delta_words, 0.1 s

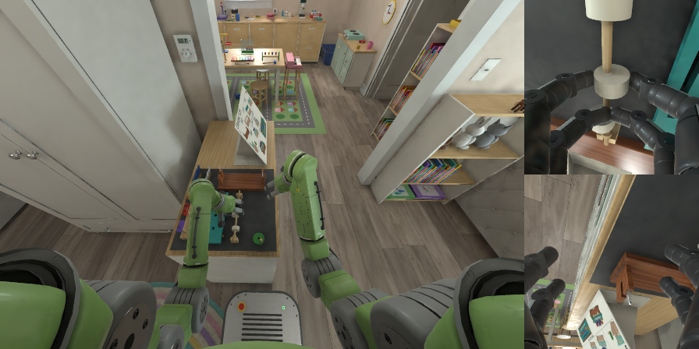R 74 611 404, -13 94 32, -93 0 -36, 100, tips 18 -58 147, 18 58 147, -18 58 147, -18 -58 147. L -124 706 355, 28 93 22, -96 29 1, 26, tips 18 21 146, 18 -21 146, -18 -6 140, -18 6 140. Base. Camera 758, -1 78 62, 100 1 0

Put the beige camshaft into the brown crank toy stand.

R right 0 open 1t500499500i500500500m500500500r500500500 L up 17 close 15t500485495i500521492m500505499r500495499 B500500500
